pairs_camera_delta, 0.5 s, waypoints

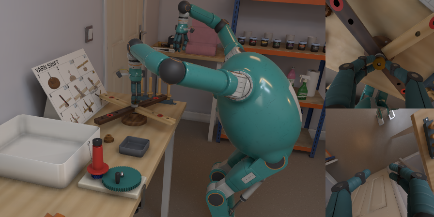R 106 -355 1883, -6 92 38, -62 26 -74, 42, tips 0 -30 145, 12 29 147, -12 29 147. L -126 -42 1432, -5 93 36, -22 -37 90, 20, tips 0 19 144, 12 -18 146, -12 -17 146. Base. Camera 617, 6 -92 -38

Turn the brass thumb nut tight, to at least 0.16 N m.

R: position x=+0 y=+0 z=+1 rotation rx=+0.0 ry=+0.0 rz=+0.0 grip=+1 thumb thumb_x=+0 thumb_y=+0 thumb_z=+0 index index_x=+0 index_y=+1 index_z=+0 middle middle_x=+0 middle_y=+0 middle_z=+0 | L: position x=+3 y=-1 z=+2 rotation rx=-3.5 ry=+63.0 rz=+24.9 grip=-14 thumb thumb_x=+0 thumb_y=-22 thumb_z=-10 index index_x=+0 index_y=+19 index_z=-8 middle middle_x=+0 middle_y=+18 middle_z=-7 | base forward=+0 left=+0 turn_left=+0.0
